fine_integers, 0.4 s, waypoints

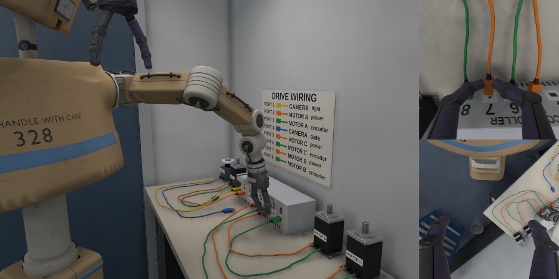R 266 41 1380, 5 0 -100, 0 100 0, 126, tips 0 -74 146, 0 74 147. L 426 465 913, 11 12 -99, -75 67 0, 9, tips 0 13 144, 0 -13 146. Base. Camera 701 -427 1329, -46 87 -18, 89 46 -2
26599,4078,137962,-4,30879,-25,12610,0,-7438,14612,0,7363,14674,42594,46483,91290,-12212,27309,1064,935,0,1251,14407,0,-1344,14568,0,0,0

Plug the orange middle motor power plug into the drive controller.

26603,4032,137971,1,30880,-34,12610,0,-7436,14613,0,7360,14675,42640,46532,90702,-12208,27293,1086,0,0,-2478,11733,0,3902,9925,0,-5,2
